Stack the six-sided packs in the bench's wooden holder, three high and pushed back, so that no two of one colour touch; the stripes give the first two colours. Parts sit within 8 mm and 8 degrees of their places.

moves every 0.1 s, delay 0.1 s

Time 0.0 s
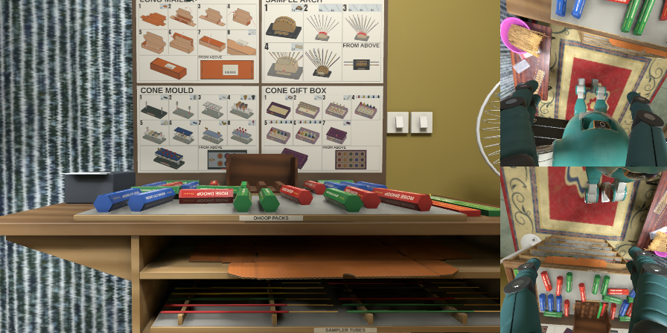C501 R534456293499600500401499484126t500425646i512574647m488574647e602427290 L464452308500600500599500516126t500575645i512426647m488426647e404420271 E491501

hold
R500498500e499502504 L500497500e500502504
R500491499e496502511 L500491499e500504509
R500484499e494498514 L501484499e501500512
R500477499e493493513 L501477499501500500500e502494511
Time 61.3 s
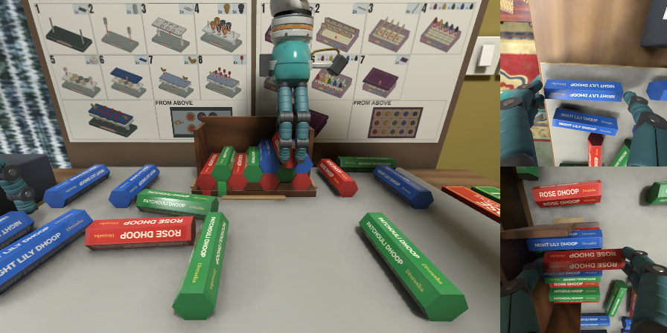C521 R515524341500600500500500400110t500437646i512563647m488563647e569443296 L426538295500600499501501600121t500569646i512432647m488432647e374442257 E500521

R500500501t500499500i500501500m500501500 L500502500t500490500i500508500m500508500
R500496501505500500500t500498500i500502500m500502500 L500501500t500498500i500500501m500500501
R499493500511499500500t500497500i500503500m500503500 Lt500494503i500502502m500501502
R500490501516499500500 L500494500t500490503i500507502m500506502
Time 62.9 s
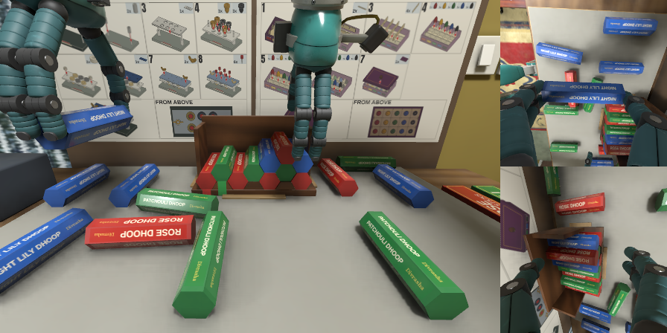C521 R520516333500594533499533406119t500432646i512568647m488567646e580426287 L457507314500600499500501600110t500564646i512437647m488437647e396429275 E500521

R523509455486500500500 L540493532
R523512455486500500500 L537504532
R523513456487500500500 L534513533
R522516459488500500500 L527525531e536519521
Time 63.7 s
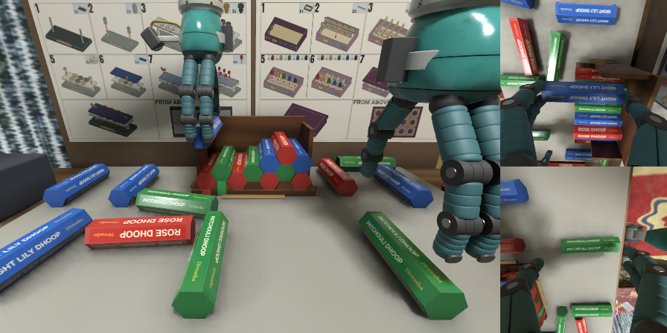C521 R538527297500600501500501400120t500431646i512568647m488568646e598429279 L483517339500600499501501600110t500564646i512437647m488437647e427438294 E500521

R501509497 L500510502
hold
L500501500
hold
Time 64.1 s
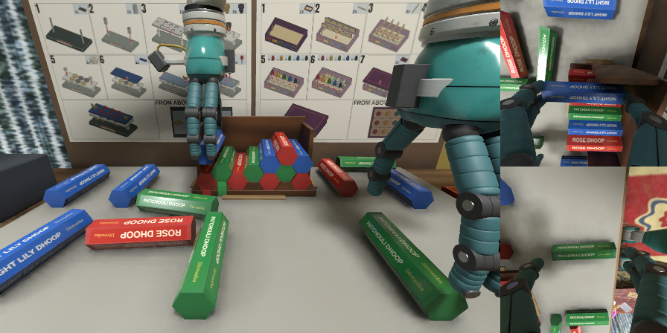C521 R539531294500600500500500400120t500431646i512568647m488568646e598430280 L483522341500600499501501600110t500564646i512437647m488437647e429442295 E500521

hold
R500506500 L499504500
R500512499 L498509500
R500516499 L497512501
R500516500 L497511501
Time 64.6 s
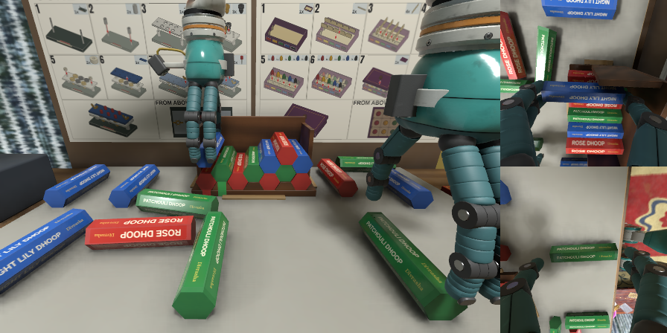C521 R539533294500600500500500400120t500431646i512568647m488568646e598431281 L483524341500600500501500600110t500564646i512437647m488437647e428443295 E500521

R500513500 L497508500
R500509500t500505500i500496500m500495500 L497506500t500492501i500506501m500505501
R500505500t500511500i500489500m500489500 L498503501t500497500i500502500m500502500
R500503500t500504501i500498501m500497501 L499501501501500500500t500501500i500499500m500499500
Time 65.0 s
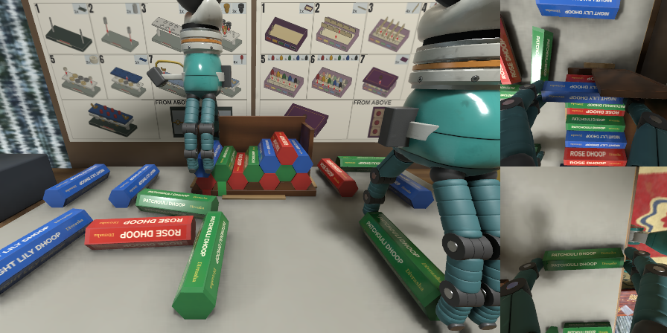C521 R539539294500600500500500400119t500432646i512567647m488568646e596435283 L482528341500600500501500600110t500564646i512437647m488437647e428444296 E500521

Rt500506502i500497502m500496502 L500498501506500500500t500502500i500498500m500498500
Rt500511503i500493503m500493503 L500495500511500500500t500503500i500497500m500497500
R500497500i500492502m500492502 L500491501515500500500
R500491500i500492501m500492501 L500489503517500499500i500500501m500500501
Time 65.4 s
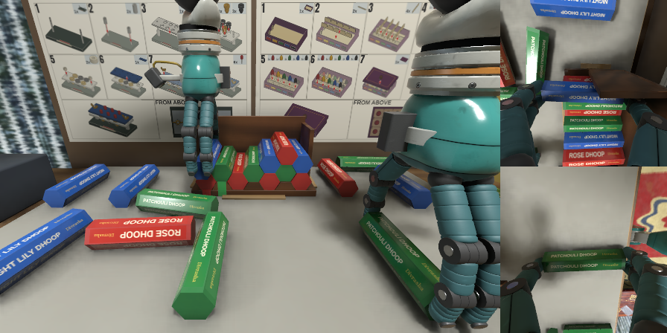C521 R539539295500600500500500400112t500435646i512564648m488564647e596435284 L481527342500600508501492600115t500566646i512434647m488434647e426442295 E500521

R498482503t500510501i500492501m500492501 L500489503519500499500t500501500m500501500
R495475507 L500490502519500500500t500501500i500501500m500501500
R491470514e496485494 L500491503518500500500
R488468521e491485497 L500492504515500500500i500499500e501486493
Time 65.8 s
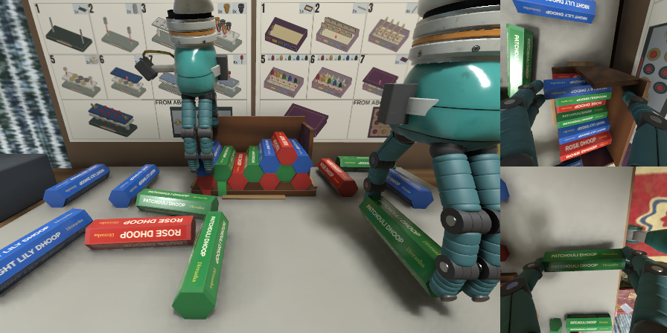C521 R538532296500600500500500400110t500436646i512563648m488563647e597432281 L481523344500594535501465594117t500568645i512433647m488434647e423433291 E500521

R486471526 L500496504509500500500i500499500e503492497
R484473530 L500498503e502497499
R483478532 L499498499
R482480534 L496495496
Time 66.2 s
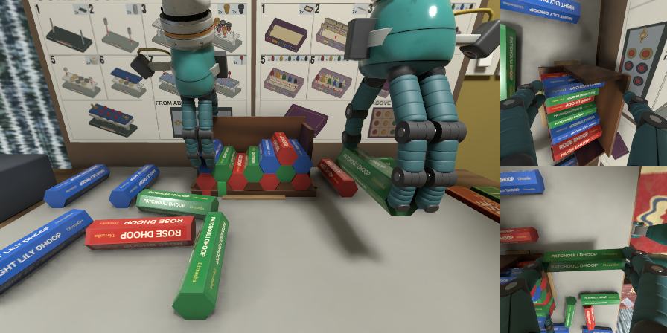C521 R532520307500600500500500400110t500436646i512563648m488563647e593427281 L481521345500587549501451587118t500569645i512433647m488434647e424430289 E500521

R482483536 L484495495498500500500m500499500
R484487536 L471500495495500500500
R485492538 L459503496491500500500
R486496539 L451504496487500500500e464504487
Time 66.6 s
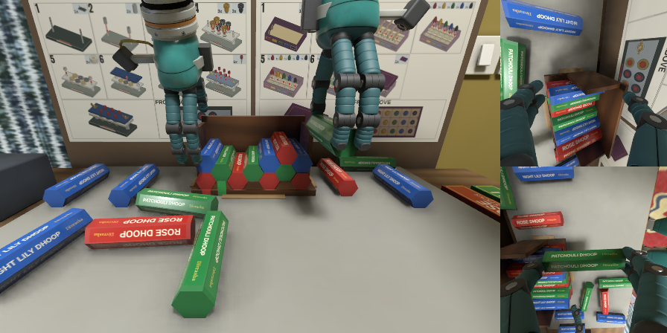C521 R525512322500600499500499400110t500436646i512563648m488563647e584428286 L475519343500589546501454589119t500569645i512433647m488433647e417429287 E500521

R489501535 L447504496485499500500t500501500e465506486
R492505529 L447504496484500500500e467510487
R496507521 L448507496483500500500e474513491
R499506514 L449508497483500500500i500499499
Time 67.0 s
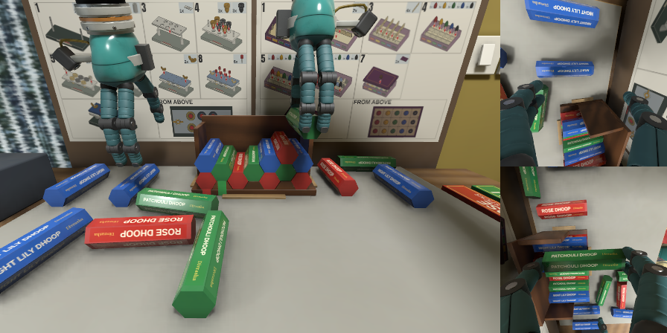C521 R520512337500600499500499400110t500436646i512563648m488563647e574433292 L453521341500597526500474597120t500569645i512433647m488432647e402432281 E500521

R500506507 L449511497485500501500
R500505502 L454511497488500501500
L465512497492500501500
L478513498496500500500
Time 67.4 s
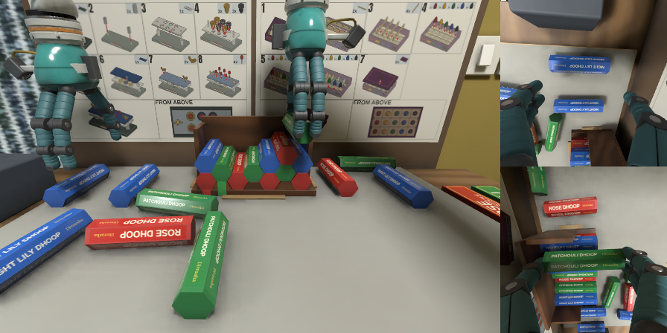C521 R520515341500600499500499400110t500436646i512563648m488563647e572436293 L431525339501600504500496600120t500570645i512432646m488432647e394438278 E500521

L489511499
L496508500
R500500500 L500504500500500501500
hold
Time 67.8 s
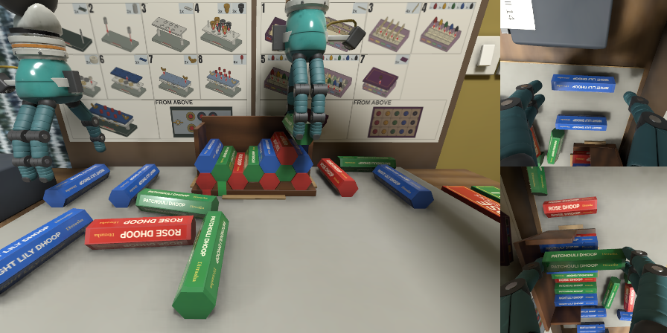C521 R520515341500600500500500400110t500436646i512563648m488563647e572436293 L425530338501600500500500600120t500570645i512432646m488432647e392441278 E500521

hold
hold
R501505500 L500506500
R502509500 L500512499
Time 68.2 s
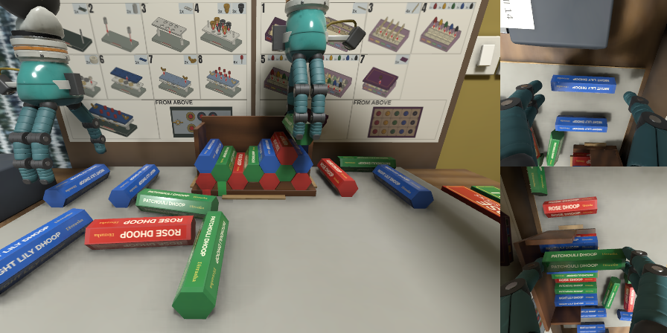C521 R520515341500600500500500400110t500436646i512563648m488563647e572436293 L425530338500600500500500600120t500570645i512432646m488432647e392441278 E500521

R503512500 L500516499
R503511500 L500516500
R504509500 L500513500
R503506500t500508502i500494501m500494501 L500509500t500495500i500505500m500503499
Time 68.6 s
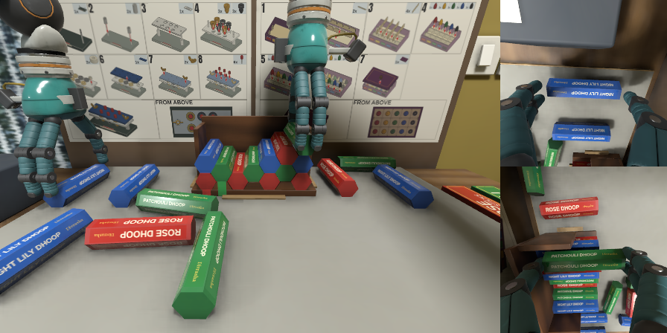C521 R521519341500600500500500400110t500436646i512563648m488563647e573438294 L425536338500600500500500600120t500570645i512432646m488432647e393444280 E500521

R502503501t500503500i500498500m500498500 L500505500t500488500i500511500m500511499
R501501502501500500500t500499500i500501500m500501500 L500503500t500496501i500504501m500502500
R500497501506500500500t500498500i500502500m500502500 Lt500493502i500505502m500504502
R499493500511500500500t500498500i500503500m500503500 L500500500t500489503i500508503m500506503
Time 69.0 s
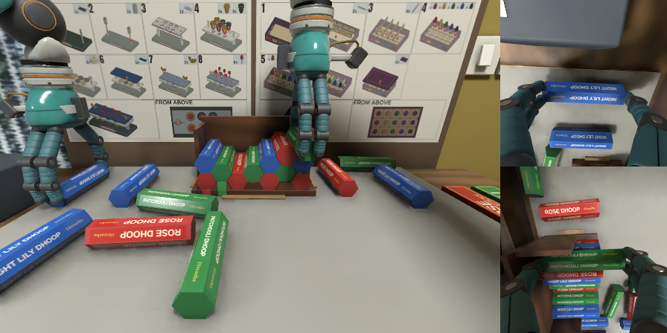C521 R522521341500600500500500400112t500435646i512564647m488564647e574439294 L425539338500600500500500600111t500565645i512437646m488437646e393445281 E500521

R499490503515500500500e505479490 L501494500m500508502
R500490507517500500500t500499500i500500501m500500501 L503487500t500489502i500510502m500509502e502491499
R500492510513500500500t500498500i500499500 L513476501
R500495510508500500500m500499500 L526468501i500509501m500508501
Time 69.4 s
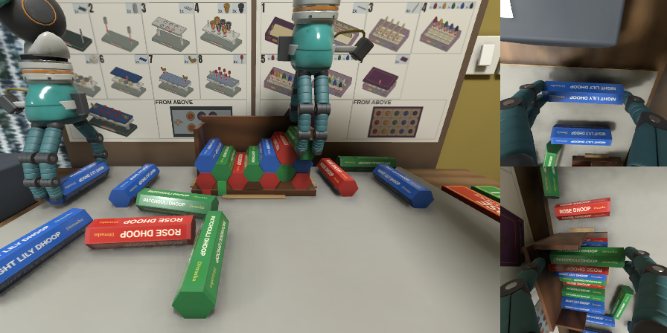C521 R521518343500598521500521402117t500433646i512567647m488567647e576431290 L425536338500600500500500600110t500564646i512437647m488437647e393444280 E500521

R501498509504500500500 L537466502
L543468502
R500496498m500501500 L546472502
R502492494 L548474502e529487511
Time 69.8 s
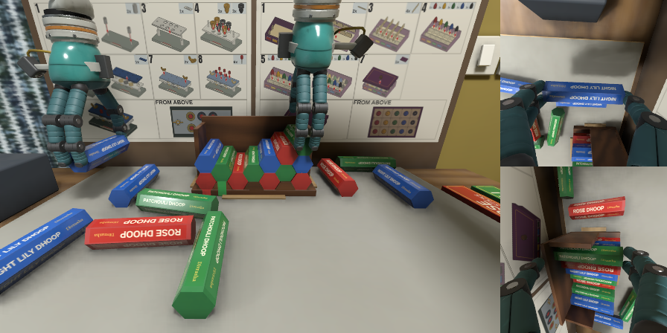C521 R521516347500596528500528404118t500432646i512566647m488566647e576430290 L440523339500600500500500600110t500564646i512437647m488437647e399437282 E500521

R510491493498500500500i500501500m500501500 L549477502e533488512
R519495494495500500500 L551480502e534490511
R530504501490499500500t500499500 L552484502e536493511
R537516506486499499500i500501500 L553488502e538497511
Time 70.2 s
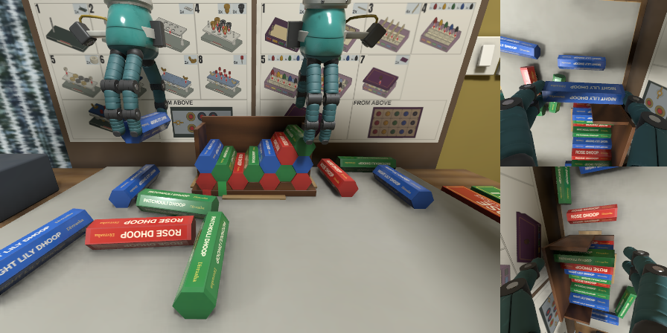C521 R526513344500597525500525403119t500432646i512567647m488567647e580429288 L461513340500600500500500600110t500564646i512437647m488437647e413432287 E500521

R533526508485498499500 L553494502e540501511
R524531508486498500500 L552500502e541504510
R514529505491499500500 L545512502500501499500
R507522502495500500500 L535522502
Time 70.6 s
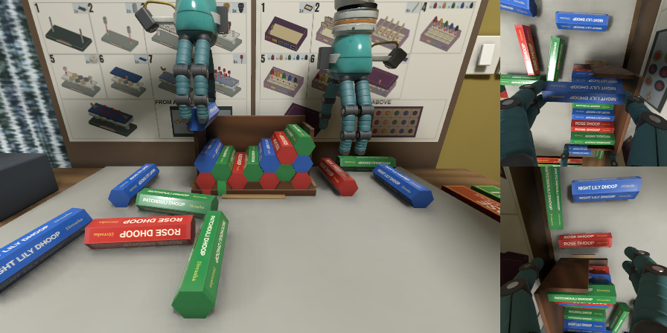C521 R539523347500600504502504400120t500430646i512568647m488567647e584439291 L484510340500600499500501600110t500564646i512437647m488437647e431432292 E500521

R502514501 L521526500
R500509500 L509523500
L502516500
L501510500
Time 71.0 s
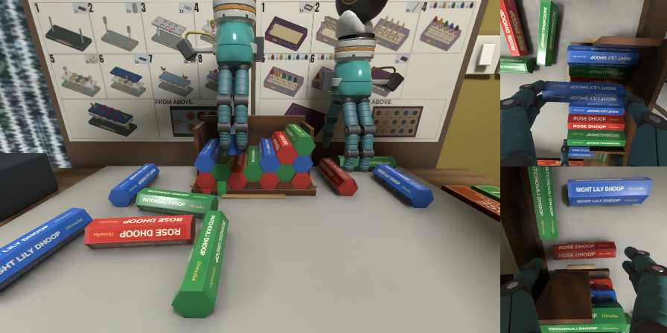C521 R541530347500600500502500400120t500430646i512568647m488567647e583444293 L494519341500600499501501600110t500564646i512437647m488437647e439438295 E500521

L500504500
hold
hold
hold
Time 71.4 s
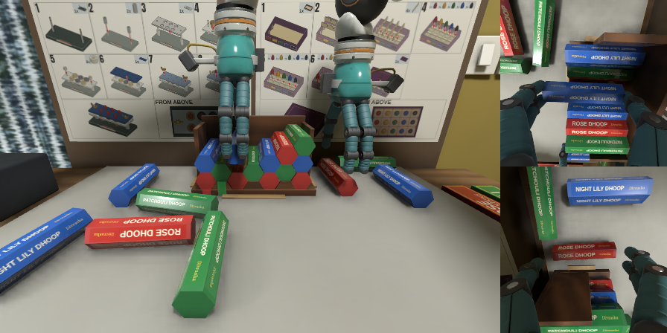C521 R541530347500600500502500400120t500430646i512568647m488567647e583444293 L494522341501600499501501600110t500564646i512437647m488437647e440440296 E500521

R500506499 L500505501
R500512499 L501509501
R500517499 L501512501
R500516500 L500510501
R500513500 L499509500
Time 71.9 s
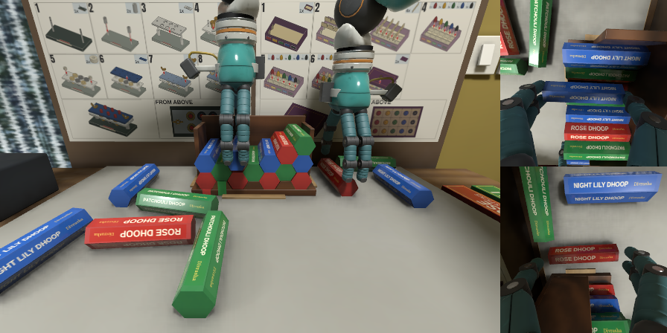C521 R541534347500600500502500400120t500430646i512568647m488567647e583446294 L495525341501600499501501600110t500564646i512437647m488437647e440442296 E500521

R500509500t500505500i500497500m500497500 L500506500t500492501i500506501m500506501
R500505500t500511500i500489500m500490500 L500503501t500497500i500502500m500502500
R501503500t500503500i500499500m500499500 L500501502501500500500t500501500i500499500m500499500
Rt500505502i500498501m500497501 L500498500506500500500t500502500i500498500m500498500
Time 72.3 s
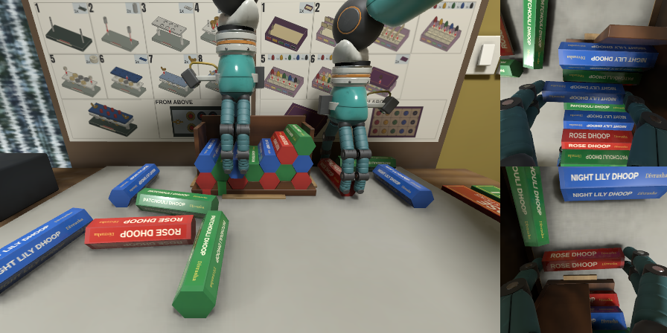C521 R541539347500600500502500400113t500435646i512564647m488564647e583449295 L495528341501600499501501600111t500564646i512437647m488437647e440443297 E500521

Rt500510503i500496502m500495502 L500494499511500500500t500503500i500497500m500497500
R500498499i500493502m500493502 L500490501515500500500
R500494499t500511501i500492501m500491501 L500489503517499500500
R500487500 L500489503519500500500t500501500
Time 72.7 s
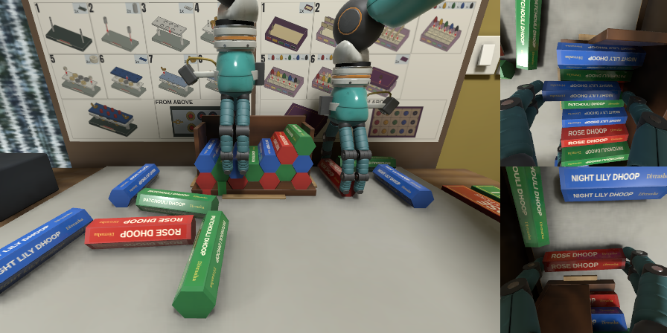C521 R541539347500600500502500400111t500436647i512564648m488564647e583449295 L495526342500599514501486599117t500568646i512433647m488433647e439437295 E500521

R499481501i500492501 L500490503519500500500e506472487
R498474500m500491502 L500491502518500500500
R497470500 L500492503515500500500i500499500e506485492
R495468499 L500496503509500499500e498497498
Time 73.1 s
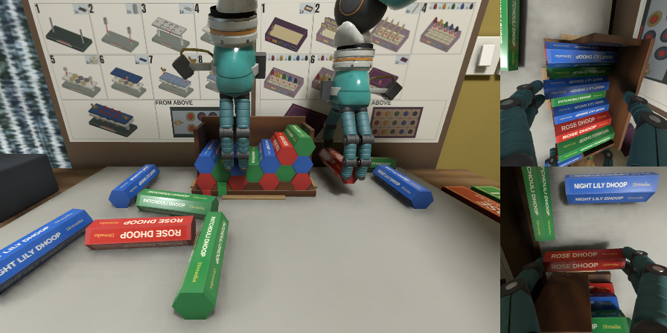C521 R541531347500600500502500400110t500437646i512563647m488563647e583445293 L494522344500591541501459591118t500569646i512433647m488433647e441426289 E500521

R491467499 L500498503e495502501
R486467498500501500500 L499495498e495500500
R483469497 L497492492500502501500
R479474496 L491491484498507502500
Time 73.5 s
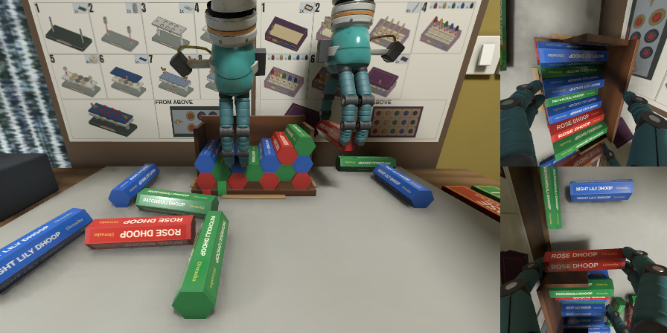C521 R537517346500600500502500400110t500437646i512563647m488563647e582438291 L494520345501588548500452588119t500569646i512432646m488433647e440425289 E500521

R474476496 L484490480497511503500m500499500
R470481496 L480492479496515504500
R469487495499501500500e475492503 L480496481495517504500
R467492495 L481497483494517505500
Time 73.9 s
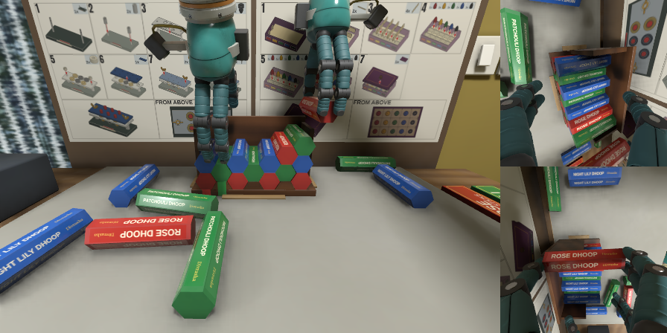C521 R526507344500600500502500400110t500437646i512563647m488563647e576433291 L489516337504589545516455588120t500569646i512432646m488432647e431420285 E500521

R466498495500501500500 L482497485495517505500
R466505495 L483498486495517505500
R469510496 L484498487495517504500
R474516496 L484499487495517504500
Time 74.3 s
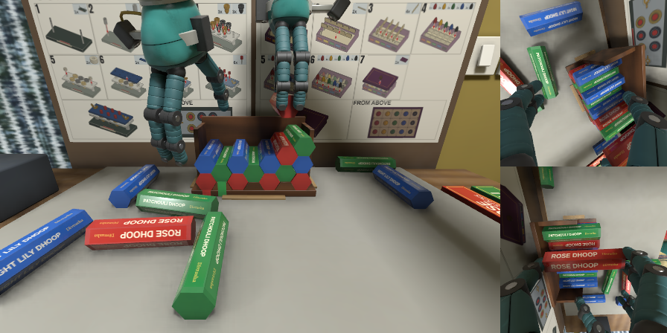C521 R512506342500600499500499400110t500437646i512563647m488563647e564433293 L481515330508593536541463584120t500569646i512432646m488432647e419420282 E500521

R479520497 L484499488495517505500
R487520498 L485499488495517505500
R494518499 L485500488495518505500e485501493
R498514499 L485500488495517505500
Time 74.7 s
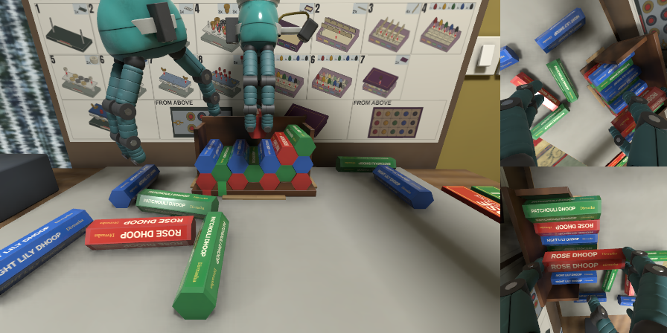C521 R503514341500600499500499400110t500437646i512563647m488563647e557437295 L474514324510596527564473572120t500569646i512432646m488432647e410421279 E500521

R499510500 L485499488495517505500
R500506500 L485500488495517505500
R500504500 L484501488495517505500
R500502500 L484500488495517504500
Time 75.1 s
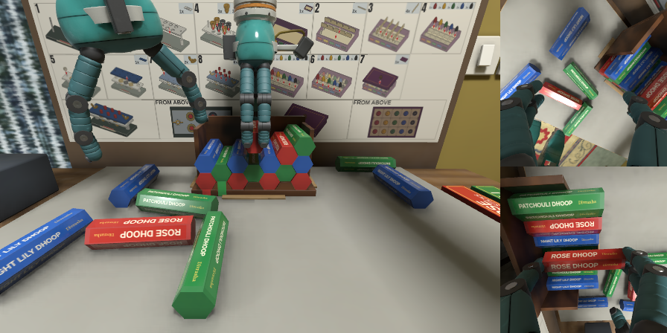C521 R502518341500600499500499400110t500437646i512563647m488563647e557439296 L467514319509598517582483555120t500569646i512432646m488432647e404422276 E500521

L483500488495517504500
L482501486495518505500
L481501485495517505500
L479502484495516505500
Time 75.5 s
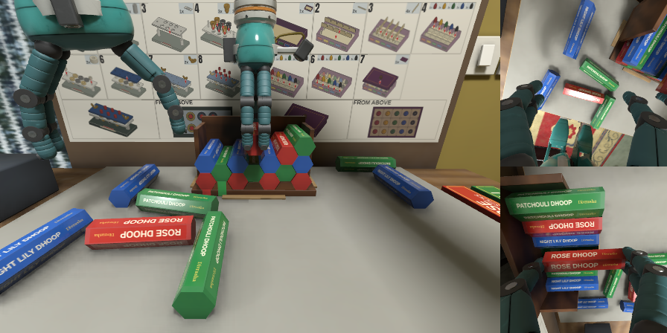C521 R502519341500600499500499400110t500437646i512563647m488563647e557440296 L460514313506599508594492532120t500569646i512432646m488432647e398424273 E500521

L479503484495515504500
L481504485496512503500e489502491
L484505488498508502500e491501492
L491506493499504501500
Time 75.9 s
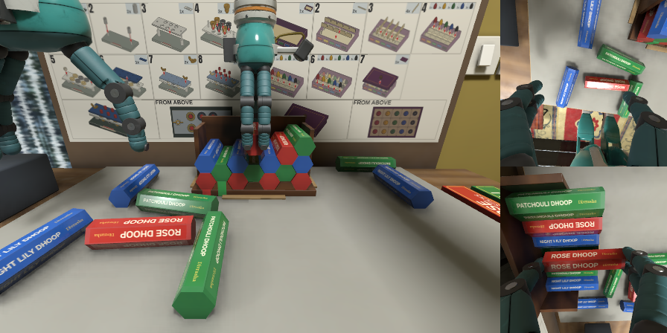C521 R502519341500600499500499400110t500437646i512563647m488563647e557440296 L451515306501600501599499511120t500569646i512432646m488432647e392426270 E500521

L497507497
hold
hold
hold
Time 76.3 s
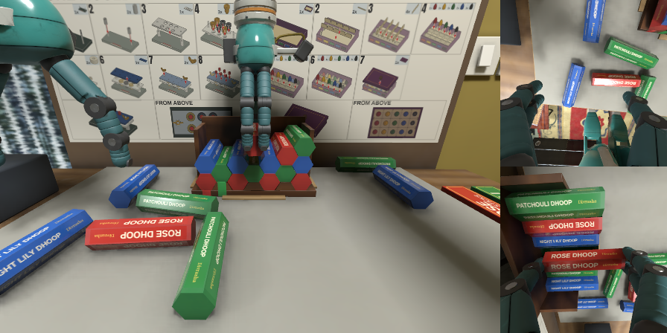C521 R502519341500600499500499400110t500437646i512563647m488563647e557440296 L448518304500600500600500507120t500569646i512432646m488432647e391427269 E500521

hold
R500504501501501500500
R500509501
R500512500
R500511500
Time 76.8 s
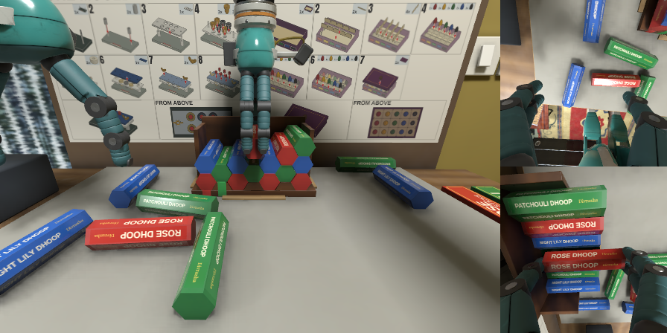C521 R502521341500600500499500400110t500437646i512563647m488563647e557440296 L448518304500600500600500508120t500569646i512432646m488432647e391427269 E500521

R500509501
R500506501t500508501i500495501m500494501
R500503501t500503500i500498500m500498500
R500501501t500499500i500501500m500501500
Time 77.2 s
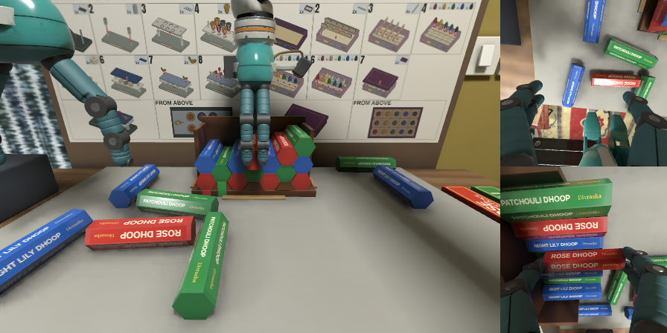C521 R502525341500600500499500400110t500437646i512564647m488563647e556443297 L448518304500600500600500508120t500569646i512432646m488432647e391427269 E500521

R500497501505500500500t500498500i500502500m500502500
R500494500511500500500t500497500i500503500m500503500
R500490501516500500500
R500489503518499500500t500498500i500500501m500500501
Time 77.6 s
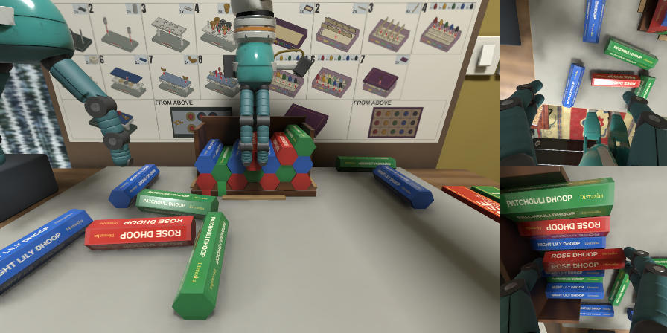C521 R502524342500600508499508400115t500434646i512566647m488566647e557439296 L448518304500600500600500508120t500569646i512432646m488432647e391427269 E500521

R500489506518499500500i500499500m500499500
R500491507517500500500t500499500i500499500m500499500e496477489
R500494505512500500500
R500496503507500500500t500498500m500501500
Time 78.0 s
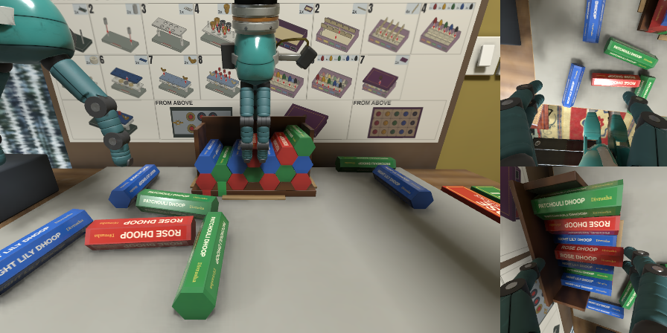C521 R502519345500594534500534406116t500433646i512566647m488566647e558429291 L448518304500600500600500508120t500569646i512432646m488432647e391427269 E500521

R500498503i500501500
R500500502
R500497498
R500494491
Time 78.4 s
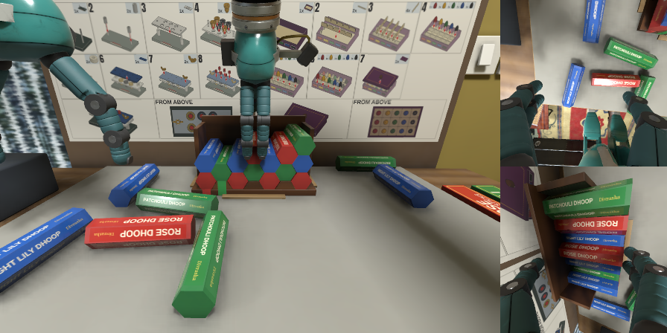C521 R502518346500592540499540408119t500431646i512567647m488567647e557427290 L448517304500600500600500508120t500569646i512432646m488432647e390427269 E500521

R499493480498500500500
R497495469495500500500
R494497460492500500500
R491500454489500500500
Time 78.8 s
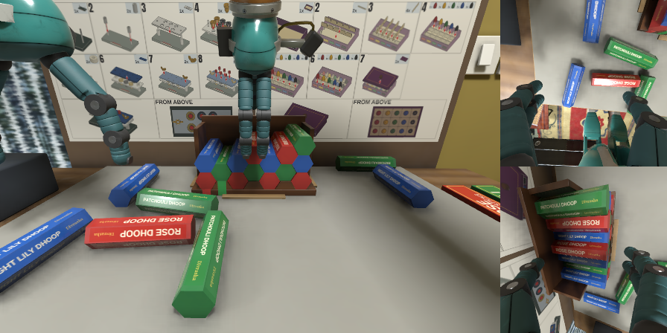C521 R501515338500593537500537407119t500431646i512567647m488567647e558423288 L448518304500600500600500508120t500569646i512432646m488432647e390427269 E500521

R489504452487500499500e495495497
R487508453486500499500
R485511454486500500500m500501500
R485515455486501500500
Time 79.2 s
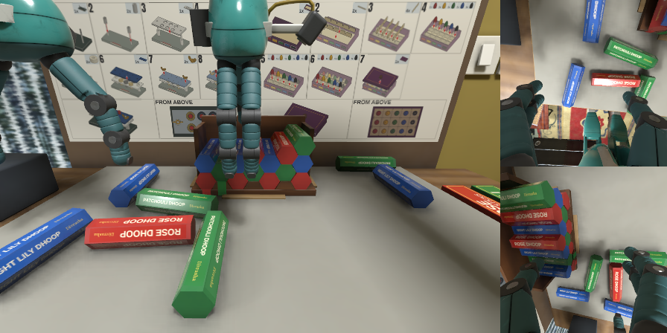C521 R497517317500598520500520402119t500431646i512567647m488567647e557421287 L448518304500600500600500508120t500569646i512432646m488432647e391427269 E500521

R486518459488500500500
R487521465491500500500
R491520475494500500500
R494518486496500501500
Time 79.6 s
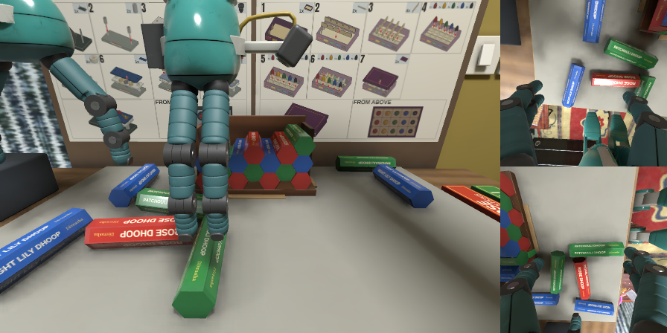C521 R490524299501600503499503400120t500431646i512567647m488569647e551425289 L448518304500600500600500508120t500569646i512432646m488432647e391427269 E500521

R498513494
R500508499
R500504500
hold
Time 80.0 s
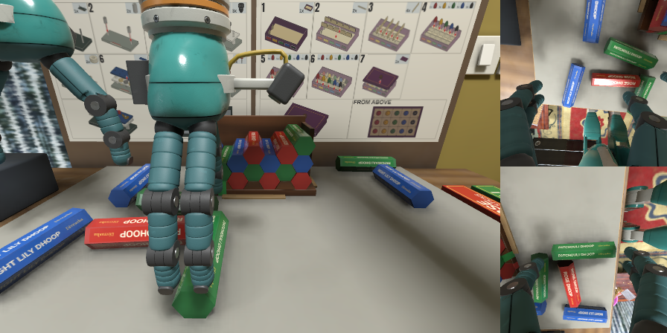C521 R489530295500600500499500400120t500431646i512567647m488569647e549429291 L448518304500600500600500508120t500569646i512432646m488432647e391427269 E500521

hold
hold
R500505500
R500511500
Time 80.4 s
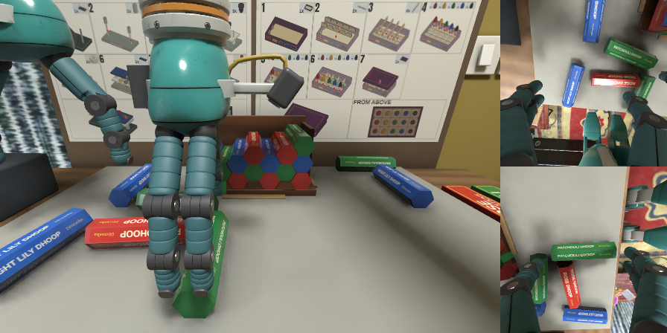C521 R489531295500600500499500400120t500431646i512567647m488569647e549429291 L448518304500600500600500508120t500569646i512432646m488432647e391427269 E500521

R500515501
R500516501
R500513500e494504501
R500509500t500504500i500497500m500497500
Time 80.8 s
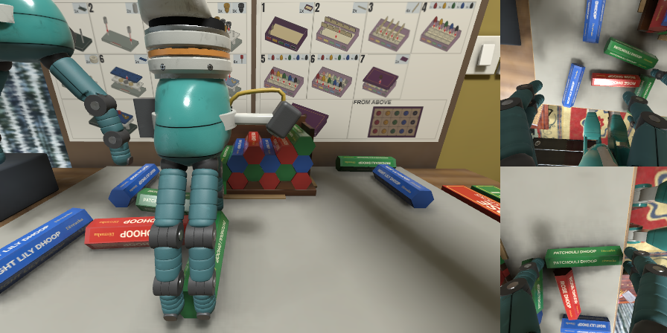C521 R489537295500600499499499400120t500431646i512567647m488569647e547433292 L448518304500600500600500508120t500569646i512432646m488432647e391427269 E500521

R499505500t500511500i500489500m500489500
R500503500
Rt500501500i500500501m500501500
Rt500506503i500498502m500500502
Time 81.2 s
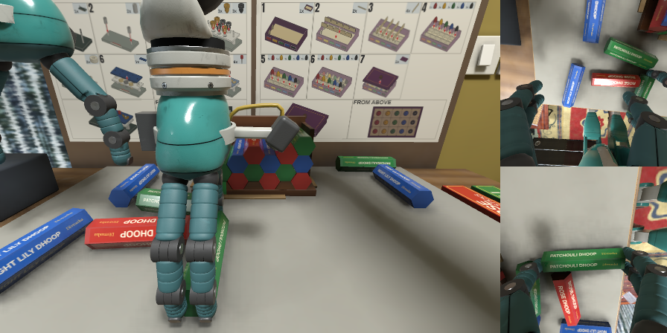C521 R489539295500600500499500400111t500435645i512563646m488563646e546433293 L448518304500600500600500508120t500569646i512432646m488432647e391427269 E500521

R500494500t500511503i500494502m500496502
R501486501m500493502
R505474507t500510501i500490501m500491501 L504501500
R509465515t500510501 L509502500
